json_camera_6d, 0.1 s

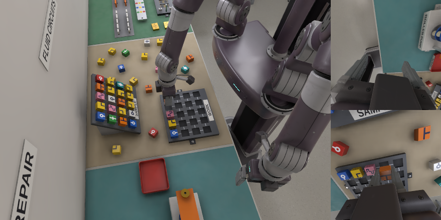R 10 -44 982, 2 54 84, -14 -83 53, 29. L 269 214 690, 2 53 85, -100 -7 7, 94. Base. Camera 868, -2 -54 -84
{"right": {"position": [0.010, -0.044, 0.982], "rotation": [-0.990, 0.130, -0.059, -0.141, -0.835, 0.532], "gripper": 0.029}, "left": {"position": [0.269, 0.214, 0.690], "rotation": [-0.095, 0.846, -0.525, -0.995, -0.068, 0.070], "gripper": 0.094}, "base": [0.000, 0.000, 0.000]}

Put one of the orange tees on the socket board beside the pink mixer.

{"right": {"position": [0.011, -0.038, 0.983], "rotation": [-0.986, 0.151, -0.075, -0.168, -0.828, 0.535], "gripper": 0.019}, "left": {"position": [0.269, 0.213, 0.690], "rotation": [-0.095, 0.846, -0.525, -0.995, -0.068, 0.070], "gripper": 0.094}, "base": [0.000, 0.000, 0.000]}
